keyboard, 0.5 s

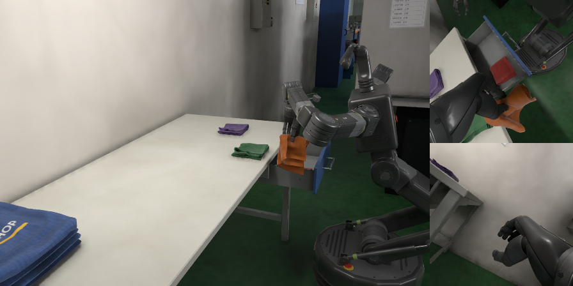R 609 666 2138, -66 71 27, -65 -71 28, 34, tips 15 22 124, 21 72 126, 4 72 125, -12 71 122, -27 74 109. L 328 510 1465, -17 91 -38, -37 -41 -83, 6, tips 14 -31 125, 22 -52 126, 5 -51 127, -13 -48 122, -28 -49 109. Base. Camera 1405, -1 33 94, 100 3 0

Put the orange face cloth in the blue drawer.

L> d23 f41 w53 k2 j1 x5
